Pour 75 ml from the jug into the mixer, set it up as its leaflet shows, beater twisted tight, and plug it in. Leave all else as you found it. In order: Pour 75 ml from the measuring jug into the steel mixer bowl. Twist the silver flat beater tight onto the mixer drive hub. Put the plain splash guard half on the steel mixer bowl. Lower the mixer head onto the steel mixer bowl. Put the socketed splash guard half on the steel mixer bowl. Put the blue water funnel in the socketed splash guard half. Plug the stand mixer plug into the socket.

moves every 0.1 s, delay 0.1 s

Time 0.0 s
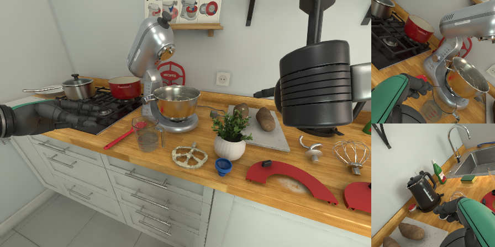C531 R560530327501544590600500499096t515488623i521606624m504606625r487607622l472604602e610497255 L445546331584539537544488411096t515512623i521394624m504394625r487393622l472396602e407595242 E496523

hold
R500498499 L500498500
R500493499e503501504 L500493499e499493498
R500487499e504499506 L500487499e498486496
R501482499501500500500e504493504 L500482499501500500500e499480495
R501479498e503490503 L500479498e499478496
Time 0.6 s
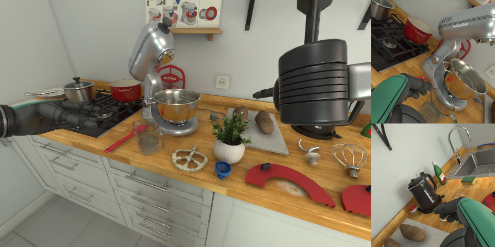C530 R560530328501544590600500499096t515488623i521606624m504606625r487607622l472604602e611501257 L445546332584539537544488411096t515512623i521394624m504394625r487393622l472396602e406596243 E496523

R500475499e503488502 L500474499e498474498
R500475500e502486501 L500474500e498473499
R500477500e501484501 L500477500e500475498
R500479500e500483500 L500480500e501477496
R500480500e500483500 L500480500e501477496
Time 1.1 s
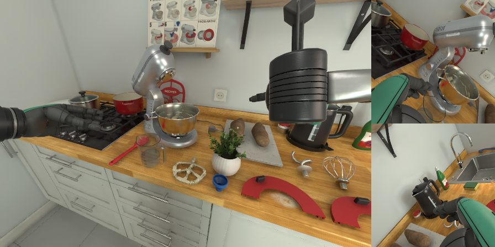C527 R560530333501543590600500500096t515488623i521606624m504606625r487607622l472604602e612506264 L445546337584539537544488411096t515512623i521394624m504394625r487393622l472396602e405594247 E496523

R500479500e500483500 L500479500e500477497
R500478500e500484500 L500478500e500477498
R500480500e500484501 L500480500e500478497
R500482501e500484501 L500481500e501478496
R500480501e500483501 L500480500e501478497
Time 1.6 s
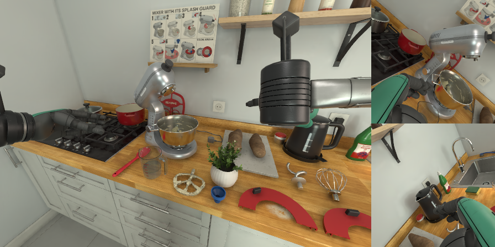C526 R559531337501543590600500500096t515488623i521606624m504606625r487607622l472604602e612510267 L444547340584539537544488411096t515512623i521394624m504394625r487393622l472396602e405596250 E496523

R500479500e500483500 L500479500e500477498
R501480500e500484500 L500481500e500478498
R500480500e500484501 L500481501e500478498
R500481500e500484502 L500480501e501478498
R500480500e500483502 L500479500e500477498
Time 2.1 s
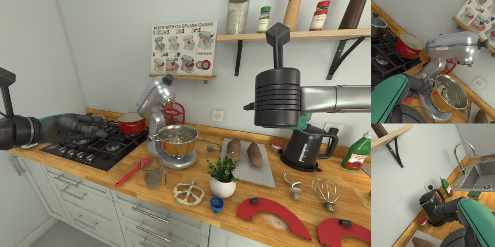C524 R559532340500543590600500500096t515488623i521606624m504606625r487607622l472604602e612513270 L444548344584539537544488411096t515512623i521394624m504394625r487393622l472396602e405596251 E496523

R500480500e500483502 L501480500e500478498
R500481500499500500500e500483501 L500481500499500500500e500478498
R501480501e500481501 L500481500e500478498
R500480501e500480500 L500481500e500478497
R500483500e500480501 L500483500e500480496
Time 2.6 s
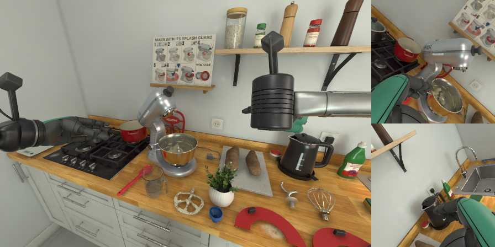C524 R559534342500544590600500500096t515488623i521606624m504606625r487607622l472604602e612516273 L444550345584539537544488411096t515512623i521394624m504394625r487393622l472396602e405596252 E496523

R500488500e500484501 L500488500e500484496
R500494500e500491501 L500493500e500491497
hold
hold
hold
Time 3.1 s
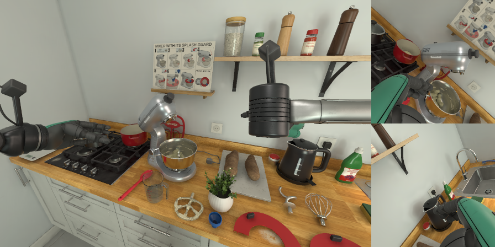C523 R559536342500544590600500500096t515488623i521606624m504606625r487607622l472604602e612516274 L444552346584539537544488411096t515512623i521394624m504394625r487393622l472396602e405596251 E496523

hold
hold
E500494
E501477
E502458
E503452
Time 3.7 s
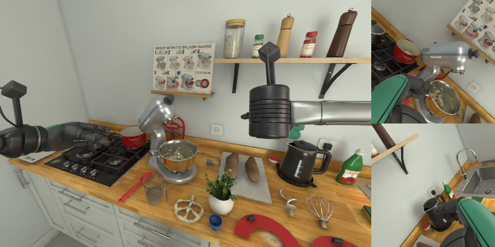C522 R559536342500544590600500500096t515488623i521606624m504606625r487607622l472604602e612516273 L444553346584539537544488411096t515512623i521394624m504394625r487393622l472396602e405596251 E496521

E502464
hold
hold
hold
hold
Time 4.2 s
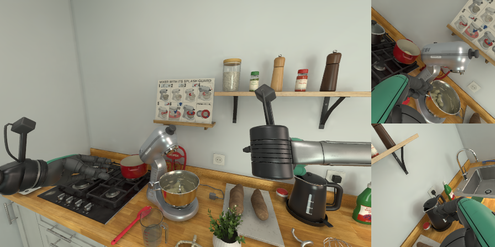C512 R560541342501544590600500499096t515488623i521606624m504606625r487607622l472604602e612521273 L445557347585539536544488411096t515512623i521394624m504394625r487393622l472396602e405601252 E497512

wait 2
E499503
E489521
E472552
E455584
E445603
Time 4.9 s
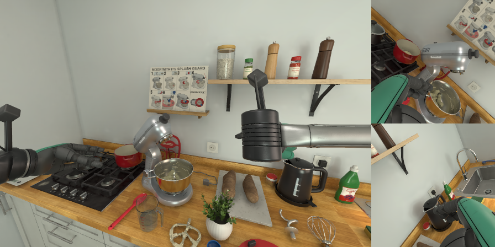C519 R553538345496544590600500505096t515488623i521606624m504606625r487607622l472604602e609518279 L438554342582539541549488414096t515512623i521394624m504394625r487393622l472396602e403598246 E493518

E446601
E458578
hold
hold
hold
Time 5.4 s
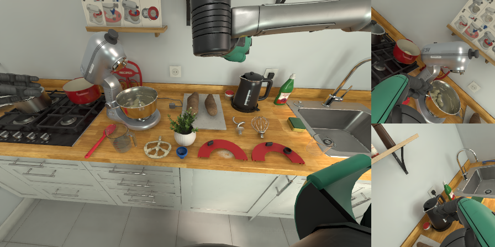C543 R524527355475544586596500527096t515488623i521606624m504606625r487607622l472604602e594507303 L413543326571539559567488427096t515512623i521394624m504394625r487393622l472396602e401587224 E480543

hold
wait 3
B501501499
B502506497
B505514494
R497499500 B509523491
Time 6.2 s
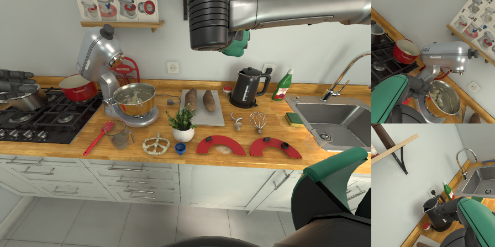C544 R523527355475544586596500528096t515488623i521606624m504606625r487607622l472604602e593507304 L412543326570539559568488428096t515512623i521394624m504394625r487393622l472396602e400587224 E479543

B512530488
B515537484
B518543481
B520549479
B522554477
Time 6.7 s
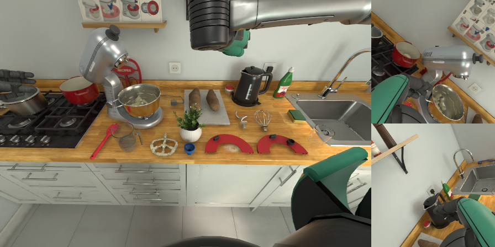C544 R523527355475544586596500528096t515488623i521606624m504606625r487607622l472604602e593507304 L412543326570539559568488428096t515512623i521394624m504394625r487393622l472396602e401587224 E479543

B524559475
B526563473
B527565472
B528566471
B528567471
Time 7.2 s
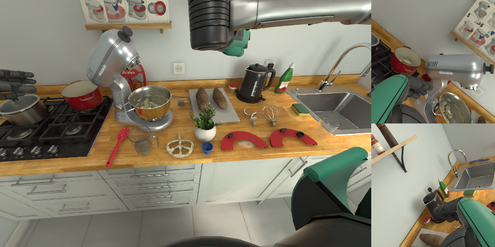C544 R523527355475544586596500528096t515488623i521606624m504606625r487607622l472604602e593507304 L412543326570539559568488428096t515512623i521394624m504394625r487393622l472396602e401587224 E479543

B528567472
B527565473
B526562473
B524559474
B522554477
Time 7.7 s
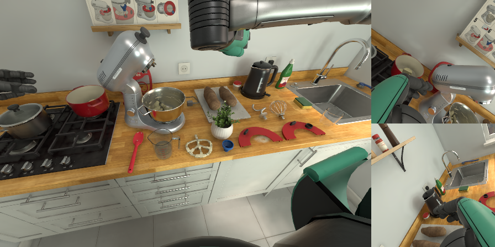C544 R523527355475544586596499528096t515488623i521606624m504606625r487607622l472604602e594507304 L412543326570539559568488428096t515512623i521394624m504394625r487393622l472396602e402587224 E479543

B520549479
B518544481
B515537484
B512530488
B509522491
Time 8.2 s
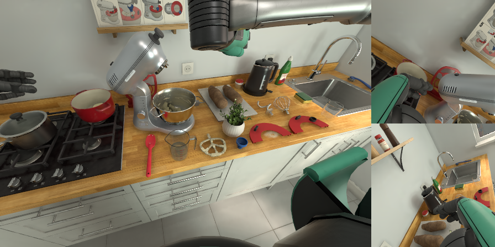C544 R523527355475544586596499528096t515488623i521606624m504606625r487607622l472604602e595507304 L412543326570539559568487428096t515512623i521394624m504394625r487393622l472396602e402587224 E479543

B506515494
hold
hold
hold
hold
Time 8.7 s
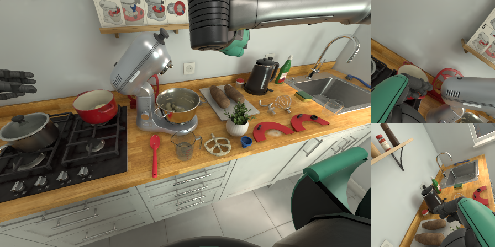C544 R523527355475544586596499528096t515488623i521606624m504606625r487607622l472604602e594507304 L412543326570539559568487428096t515512623i521394624m504394625r487393622l472396602e402587224 E479543

hold
hold
hold
hold
hold
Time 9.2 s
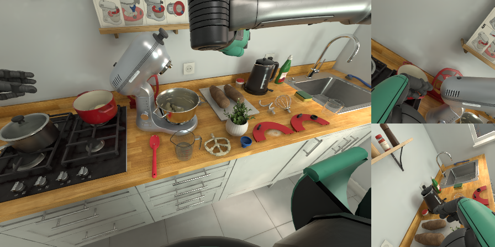C544 R523527355475544586596500528096t515488623i521606624m504606625r487607622l472604602e594507304 L412543326570539559568488428096t515512623i521394624m504394625r487393622l472396602e402587224 E479543

hold
R500501500
R497504499498499501500
R495510498495498502500
R494515497492497502500
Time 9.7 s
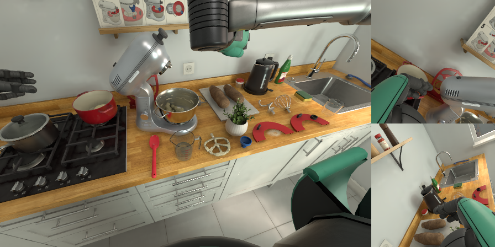C544 R523528355474545586596501529096t515488623i521606624m504606625r487607622l472604602e593507304 L412543326570539559568488428096t515512623i521394624m504394625r487393622l472396602e401587224 E479543

R492521496490497503500
R490526494487496505500
R487530490484495507500
R485534486481495508500e500505502
R482537481479495509500
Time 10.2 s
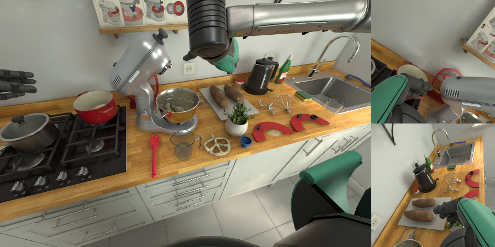C544 R517542350464561571593517533096t515488623i521606624m504606625r487607622l472604602e593511306 L412543326570539559568488428096t515512623i521394624m504394625r487393622l472396602e401587224 E479543

R480539475476495510500
R479540469473495512500
R478539463471496513500
R477536456468498514500
R475530449466500516500e501512503
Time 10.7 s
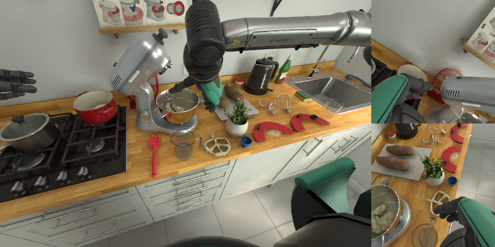C544 R507562335447575539585546526096t515488623i521606624m504606625r487607622l472604602e593516308 L412543326570539559568488428096t515512623i521394624m504394625r487393622l472396602e401587224 E479543

R474523444463502517500e502512502
R473515440461503517500
R473504439459506517500
R473493440457509516500
R473482444455511515500
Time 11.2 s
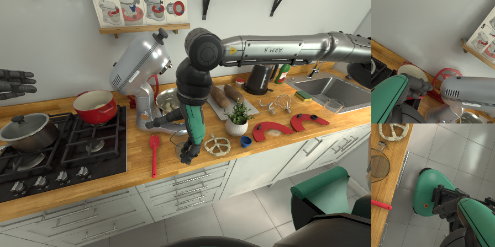C544 R492572303426567494566572479096t515488623i521606624m504606625r488607622l472604602e593523310 L412543326570539559568488428096t515512623i521394624m504394625r487393622l472396602e401587224 E479543

R474473450454514514500
R475464459453516512500
R476457470451517510500
R477453483450519508500
R479452497450520505500
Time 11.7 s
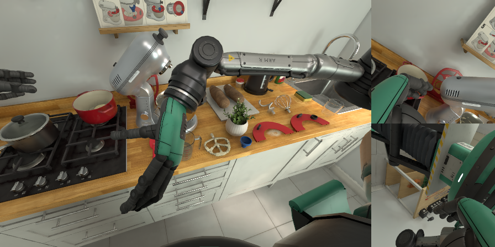C544 R477555278409533475537536414096t515488623i521606624m504606625r488607622l472604602e594533311 L412543326570539559568488428096t515512623i521394624m504394625r487393622l472396602e401587224 E479543

R481455509449520502500
R483460520449519499500e505519496
R485468530449519496500e505518495
R487477537450518494500e504517495
R490488541450517492500e504518494
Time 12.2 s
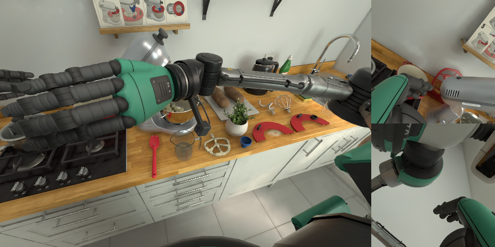C544 R467532285402518489500449414096t515488623i521606624m504606625r488607622l472604602e596542309 L412543326570539559568488428096t515512623i521394624m504394625r487393622l472396602e401587224 E479543

R493498543451515491500e505518493
R495507542452513489500
R497515538454511488500
R499522533455509488500
R501527527457507488500
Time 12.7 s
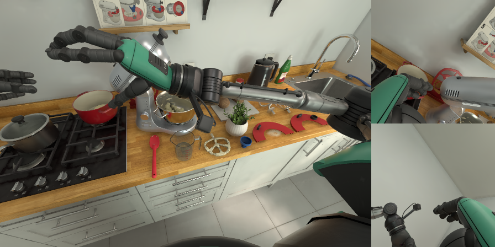C544 R463533306405531493470405488096t515488623i521606624m504606625r488607622l472604602e598550306 L412543326570539559568488428096t515512623i521394624m504394625r487393622l472396602e401587224 E479543

R503529521459505488500
R504530515461503488500
R504530510464502489500e505506494
R505528505467501489500e503507494
R506525501470499490500e504509493
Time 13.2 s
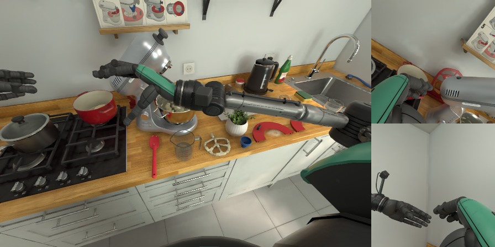C544 R465550316413539470451436559096t515488623i521606624m504606625r488607622l472604602e601557302 L412543326570539559568488428096t515512623i521394624m504394625r487393622l472396602e401587224 E479543

R506522497473498492500e504506494
R505519495475498493500e503505495
R505516494478498494500e503505495
R504513494482498495500e502504496
R504510494485498496500e502502497
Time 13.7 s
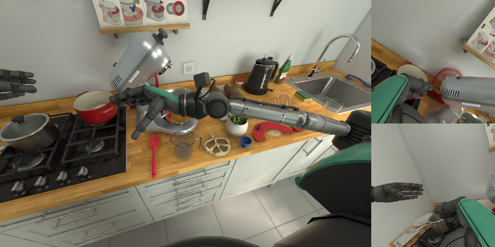C544 R468559313419533451442473577096t515488623i521606624m504606625r488607622l472604602e602559299 L412543326570539559568488428096t515512623i521394624m504394625r487393622l472396602e401587224 E479543

R503507495488498497500e502501498
R502505496492499497500e501502498
R501503497495499498500
hold
hold
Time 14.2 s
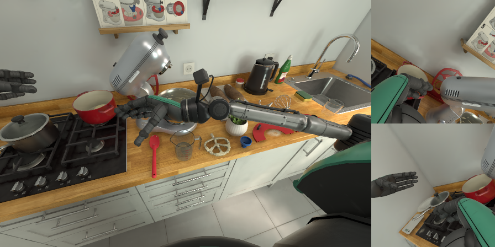C544 R469563311422527443439492579096t515488623i521606624m504606625r488607622l472604602e603561298 L412543326570539559568488428096t515512623i521394624m504394625r487393622l472396602e401587224 E479543

hold
R509507505500501500500 L498504499500501504500
R518516511500502500500 L495510497499502509500
R528525518499504501500 L493515495498502513500
R535531522499504501500 L491519493498503517500
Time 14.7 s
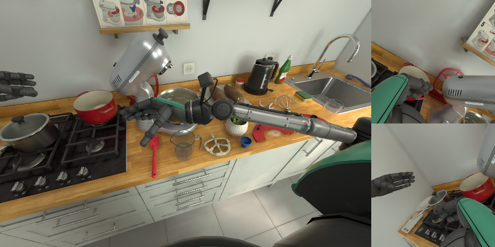C544 R473566313422527444440493580096t515488623i521606624m504606625r488607622l472604602e606561295 L411545325569544558567491427096t515512623i521394624m504394625r487393622l472396602e401587222 E479543

R540536525499505501500 L489523492498504520500
R542538527499506501500 L488526492498504523500
R543538530498507501500 L487529492498504525500
R543537531498507502500 L487529491497504525500
R542536532498508502500e498524474 L487529491497504525500
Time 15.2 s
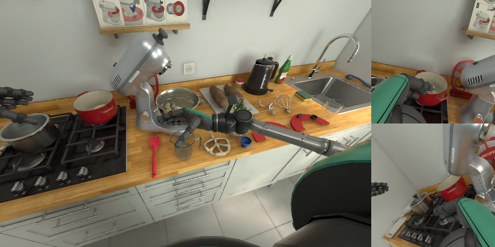C544 R493585327416524452449494586096t515488623i521606624m504606625r488607622l472604602e613568279 L404559321551569552561513422096t515512623i521394624m504394625r487393622l472396602e398585212 E479543

R542536534497510502500e494525477 L488530491497504525500
R541536534496512502500e489528478 L488530491497504524500
R540537534496513503500 L488530491497504524500
R539540530497513503500 L488529492498504523500
R538541526497511502500 L489527493498504521500
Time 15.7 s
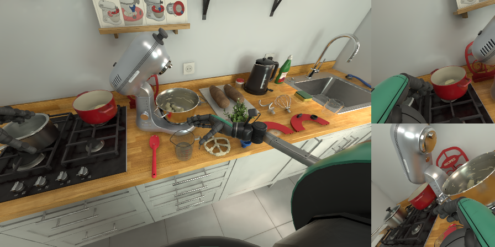C544 R515603345407518468467497594096t515488623i521606624m504606625r488607622l472604602e609581267 L396576316518588544544533417096t515512623i521394624m504394625r487393622l472396602e397584199 E479543

R534539521497509501500 L490523493498503519500
R530534517498507501500e481518498 L492520494498503516500
R523527512499505501500e483515499 L495515496499502512500
R515519508 L496510497499501508500
R507509504 L498505498499501504500
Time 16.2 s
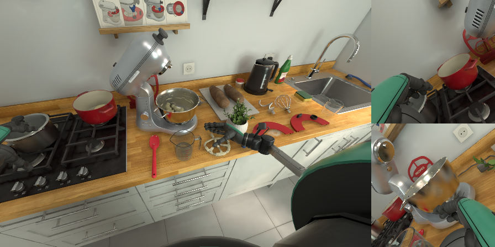C544 R532622356403514482482500598096t515488623i521606624m504606625r488607622l472604602e601591264 L390588312492591541526542413096t515512623i521394624m504394625r487393622l472396602e399583191 E479543

R502503501
R500500500500501500500 L500500500
hold
hold
R489504498500499500500
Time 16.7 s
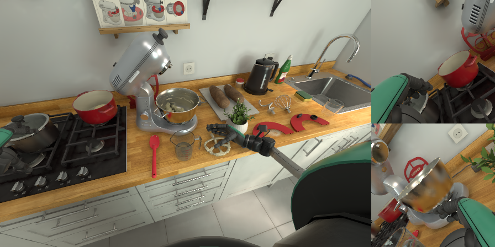C544 R534625357402514483483500599096t515488623i521606624m504606625r488607622l472604602e599592265 L390589312489591541524542413096t515512623i521394624m504394625r487393622l472396602e399582190 E479543

R477509496
R467512495500498499500
R464513494500498499500
R465511494500498500500
R468509494
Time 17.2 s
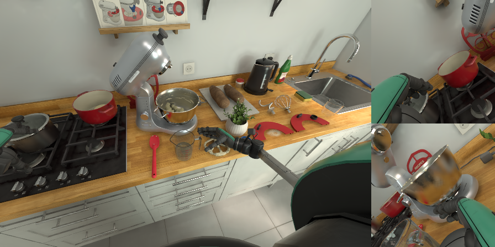C544 R522629355403514481480500598096t515488623i521606624m504606625r488607622l472604602e594595266 L390589312489591540524542413096t515512623i521394624m504394625r487393622l472396602e399582190 E479543

R471506494
R474505494e493504501
R477504495e494503502
R481503496e494503501
R488501498e495502500
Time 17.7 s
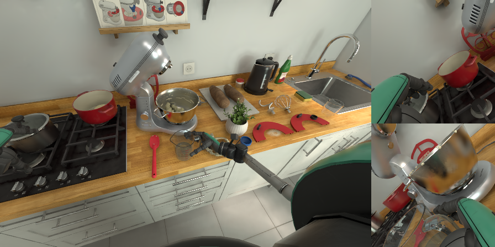C544 R507633352403514480479500598096t515488623i521606624m504606625r488607622l472604602e588599266 L390589312489591541524542413096t515512623i521394624m504394625r487393622l472396602e399582190 E479543

Re498501500 L500500500
hold
R500500499t500502501i500498501m500497500r500497500l500498501
R500500499t500505501i500495501m500495500r500495500l500497502
Rt500504501m500495500r500495500
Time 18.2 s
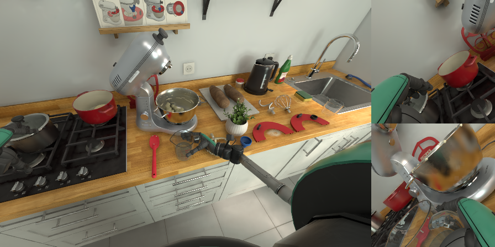C544 R504633352403514480480500598096t515489623i521605625m504605625r488605622l472603603e586599266 L390589312489591540524542413096t515512623i521394624m504394625r487393622l472396602e399582190 E479543

Rt500506501i500499501m500495500r500495500
Rt500506500m500495500r500495500l500497502
Rm500495500r500495500l500496502
Rt500501500i500498500m500499500r500496500l500496502
Rt500519502i500488502m500495500l500497502
